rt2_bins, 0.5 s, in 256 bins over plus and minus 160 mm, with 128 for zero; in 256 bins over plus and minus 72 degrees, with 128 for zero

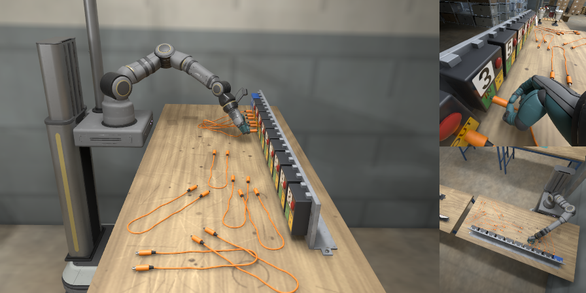R 615 -85 897, 61 16 -78, -5 -97 -24, 0, tips 14 28 90, 16 43 92, 5 37 55. Base. Camera 447 -1447 1422, 3 92 -40, 100 -2 3

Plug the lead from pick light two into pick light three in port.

0 135 130 128 128 128 128 255 128 128 128 128 128 128 128 128 128 128 128 128
